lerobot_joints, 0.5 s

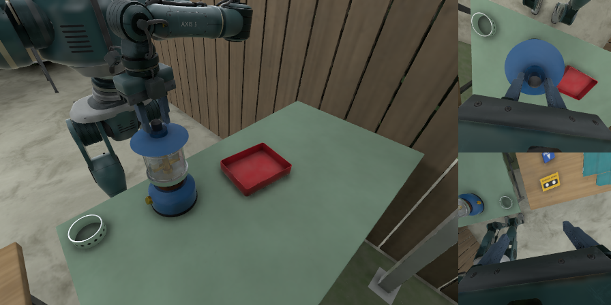R joints 153 -12 118 104 30 75 113, 322 -446 453, 0 0 -100, 0 -100 0, 110. L joints 89 12 -82 96 90 -98 -90, 408 -17 284, 0 0 -100, -11 99 0, 42. Torso joints 439. Base. Camera 858 -179 570, -58 50 -65, 65 76 0
{"right_j1.pos": 153.2, "right_j2.pos": -12.3, "right_j3.pos": 118.3, "right_j4.pos": 104.4, "right_j5.pos": 30.3, "right_j6.pos": 74.8, "right_j7.pos": 113.3, "right_grip.pos": 100, "left_j1.pos": 89.0, "left_j2.pos": 12.3, "left_j3.pos": -82.0, "left_j4.pos": 96.2, "left_j5.pos": 90.1, "left_j6.pos": -98.2, "left_j7.pos": -89.6, "left_grip.pos": 38, "t1.pos": 438.8, "forward.pos": 0.0, "left.pos": 0.0, "turn_left.pos": 0.0}

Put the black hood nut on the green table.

{"right_j1.pos": 153.2, "right_j2.pos": -12.3, "right_j3.pos": 118.3, "right_j4.pos": 104.3, "right_j5.pos": 30.3, "right_j6.pos": 75.0, "right_j7.pos": 113.3, "right_grip.pos": 100, "left_j1.pos": 89.5, "left_j2.pos": 12.3, "left_j3.pos": -82.3, "left_j4.pos": 96.3, "left_j5.pos": 90.4, "left_j6.pos": -98.0, "left_j7.pos": -119.2, "left_grip.pos": 17, "t1.pos": 438.0, "forward.pos": 0.0, "left.pos": 0.0, "turn_left.pos": 0.0}
